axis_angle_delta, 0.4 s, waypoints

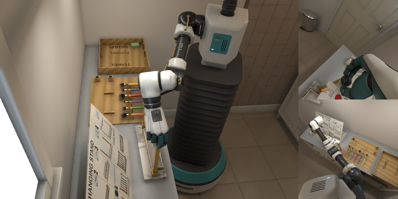R 675 -176 259, -1 0 -100, 86 52 0, 24, tips 15 26 124, 23 66 125, 6 64 126, -10 40 64, -22 39 59. Base. Camera 1276 -102 1016, -72 -15 -68, -25 97 6

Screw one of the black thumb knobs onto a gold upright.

position: -0.1 0.2 0.0; rotation: 0.00 0.00 -1.00 54.3; gripper: 0.6; thumb: 0.1 1.6 -0.4; index: -0.1 -0.8 -0.2; middle: 0.0 -0.6 -0.4; ring: 0.0 0.0 -0.2; little: 0.1 0.0 -0.1
base: 0.0 0.0 0.0
